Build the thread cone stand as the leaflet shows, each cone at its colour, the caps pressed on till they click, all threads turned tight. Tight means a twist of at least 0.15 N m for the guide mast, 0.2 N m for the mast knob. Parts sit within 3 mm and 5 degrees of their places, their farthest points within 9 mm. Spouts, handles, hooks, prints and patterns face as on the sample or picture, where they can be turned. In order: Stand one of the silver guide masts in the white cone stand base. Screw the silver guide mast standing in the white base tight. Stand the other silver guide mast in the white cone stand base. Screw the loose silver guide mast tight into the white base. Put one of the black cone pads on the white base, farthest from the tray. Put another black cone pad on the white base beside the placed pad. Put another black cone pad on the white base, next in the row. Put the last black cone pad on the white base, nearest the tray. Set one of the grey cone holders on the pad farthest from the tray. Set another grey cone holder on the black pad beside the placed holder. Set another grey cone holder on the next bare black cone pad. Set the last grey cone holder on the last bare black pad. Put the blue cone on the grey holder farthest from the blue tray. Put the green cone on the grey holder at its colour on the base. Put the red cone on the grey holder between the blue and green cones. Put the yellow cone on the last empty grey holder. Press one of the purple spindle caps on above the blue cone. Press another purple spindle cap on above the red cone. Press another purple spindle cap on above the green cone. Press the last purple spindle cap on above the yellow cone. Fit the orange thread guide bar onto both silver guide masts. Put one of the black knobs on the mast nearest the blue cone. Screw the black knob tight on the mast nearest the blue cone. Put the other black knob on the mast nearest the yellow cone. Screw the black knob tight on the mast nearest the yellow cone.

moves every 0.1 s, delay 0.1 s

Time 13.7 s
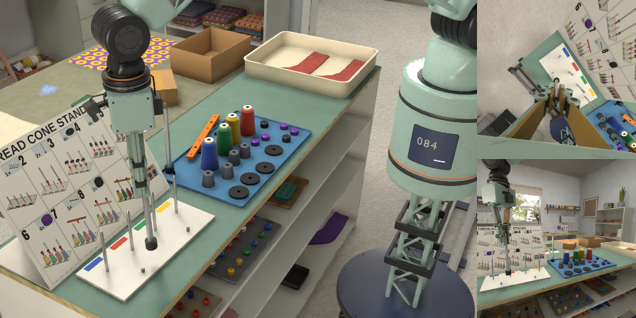C533 R449677491502600502474499597012e536535543

R497510495
R499505499
R500502500
hold
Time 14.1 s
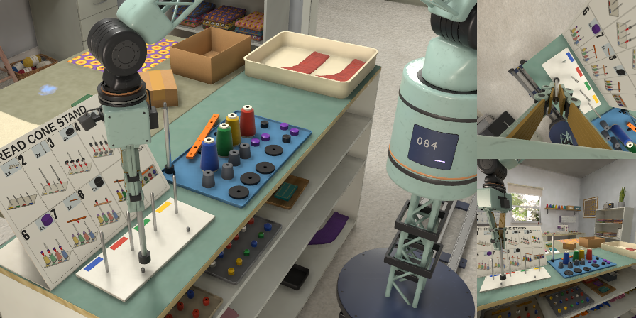C533 R447682488500600500473500596012e534538541

R499500500500499500500
hold
hold
R499502498
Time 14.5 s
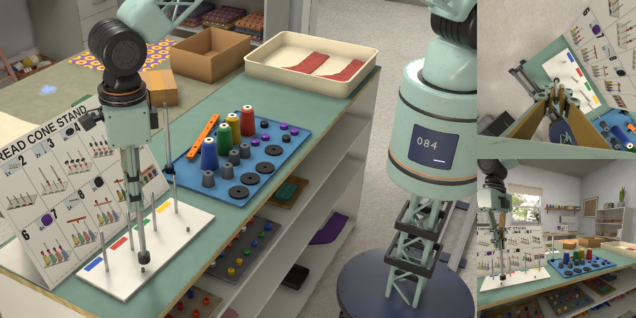C533 R446682488500600500472500596012e534538541

R498503496
R498504495
R498504497
R499503498
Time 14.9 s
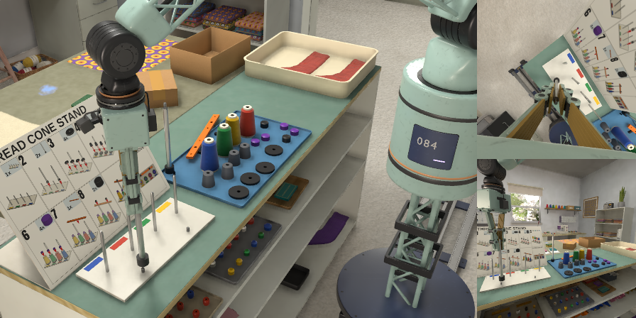C533 R446683487500600500472500596012e533540540

hold
hold
hold
R500503500
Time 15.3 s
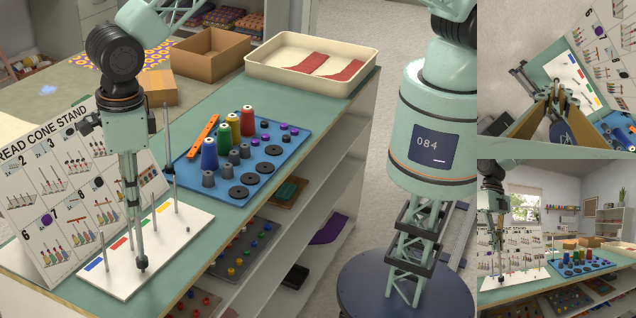C533 R445684486500600500472500596012e533541540

R500506500
R500507500
R500505500
R500504500
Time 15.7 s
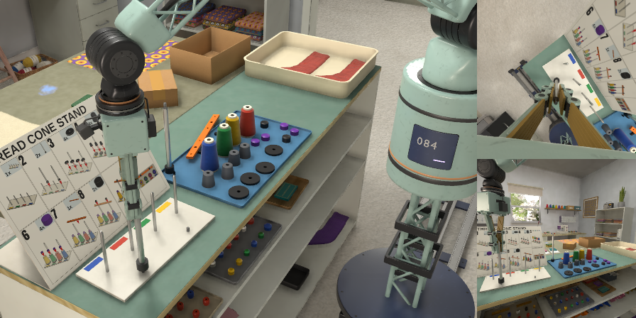C533 R445686486500600500472500596012e533542539

R500504500
R500503500
R500502500
hold
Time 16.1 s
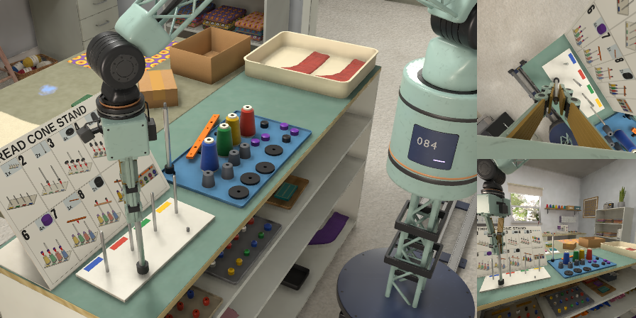C533 R445688486500600500472500596012e532543539

hold
R500502500
hold
hold
R500500500500500500500
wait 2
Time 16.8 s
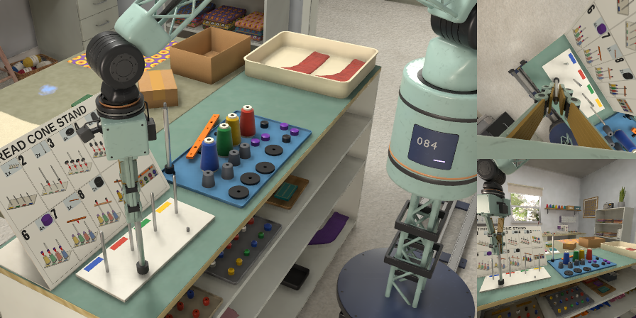C533 R445688486500600500472500596012e532543539

hold
R500500500500500500510
hold
hold
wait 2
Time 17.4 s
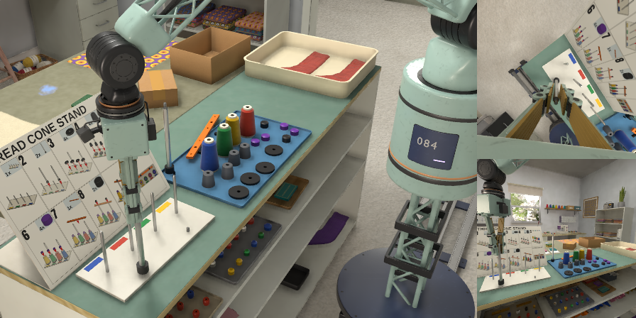C533 R445688486500600500472500596023e532543539

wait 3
R501500500
R503500500
R504499501
R503498501
hold
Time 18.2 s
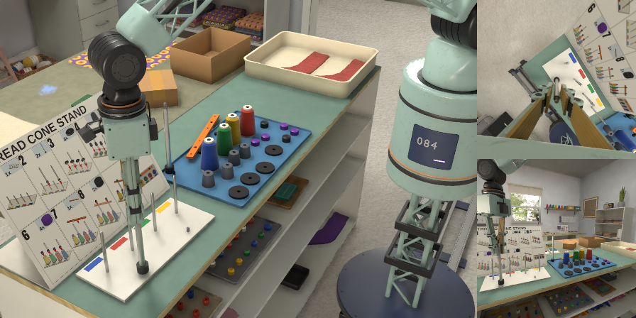C533 R446688486500600500472500596022e533542539

R501500500
hold
hold
hold
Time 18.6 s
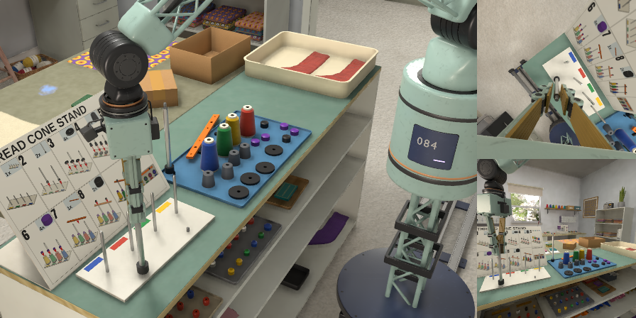C533 R447687486500600500472500596022e533541539

R500500500500500500478
hold
hold
hold
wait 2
